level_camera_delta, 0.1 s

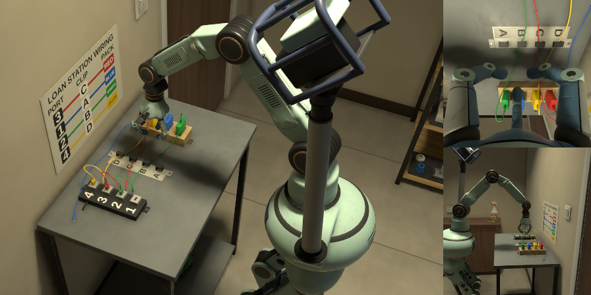R -153 1311 1370, -3 100 -7, -62 4 79, 36, tips 0 -26 133, 23 13 133, -23 13 133. Base. Camera 1435, 4 70 71, 100 -5 0

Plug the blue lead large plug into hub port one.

R502472533500500500500i499500500m499500500
